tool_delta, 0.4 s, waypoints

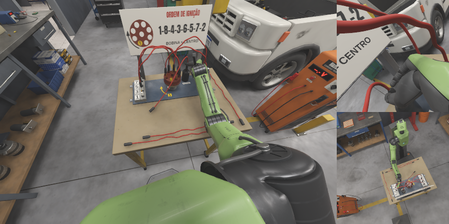R 136 449 704, -56 43 71, 81 10 57, 8, tips 16 31 124, 15 63 125, 7 43 68, -10 41 60. Base. Head -18 56. Camera 599, 0 83 56, 100 0 0

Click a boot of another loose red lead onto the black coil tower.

R501499500500500500495t499503500i500493500m499500507r500499506 B500500500
